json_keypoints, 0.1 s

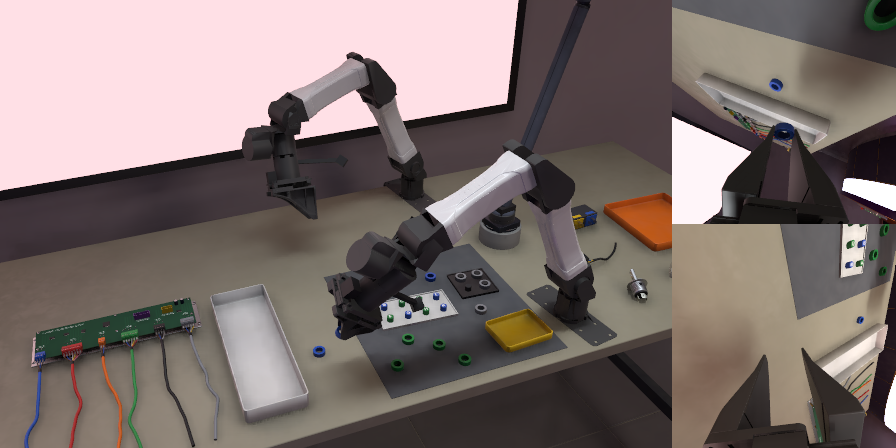R 428 -175 966, 12 46 -88, 16 87 47, 44. L 547 202 945, 58 -41 -71, 30 91 -28, 24. Camera 982 1032 1766, -39 -76 -53, -88 47 -3
{"right": {"points": [414.1, -230.0, 1072.2, 422.8, -203.0, 951.3, 433.1, -147.3, 981.5]}, "left": {"points": [477.4, 250.2, 1030.0, 553.8, 221.6, 939.3, 540.5, 181.5, 951.4]}}

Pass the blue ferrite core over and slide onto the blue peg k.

{"right": {"points": [414.3, -212.4, 1070.1, 424.3, -169.7, 953.9, 436.0, -119.0, 991.3]}, "left": {"points": [457.4, 247.6, 1039.8, 539.0, 206.7, 959.3, 524.0, 171.2, 972.4]}}
